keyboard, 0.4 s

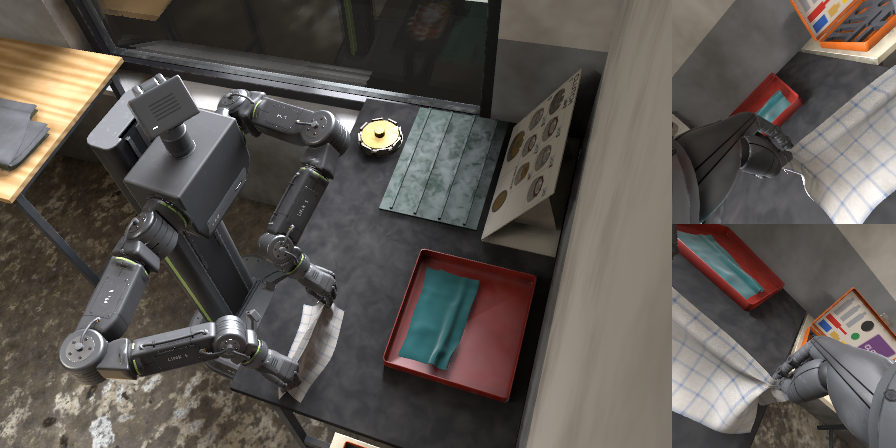R -289 1318 511, 0 100 0, 93 0 -38, 0, tips 11 39 102, 19 44 106, 1 45 105, -10 39 103, -24 40 92. L -213 1320 698, 1 100 -1, -92 1 38, 0, tips 14 -43 101, 21 -50 105, 3 -40 106, -11 -38 102, -23 -40 92. Base. Camera 1422, -11 81 57, 99 14 0

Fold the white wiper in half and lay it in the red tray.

L> r1
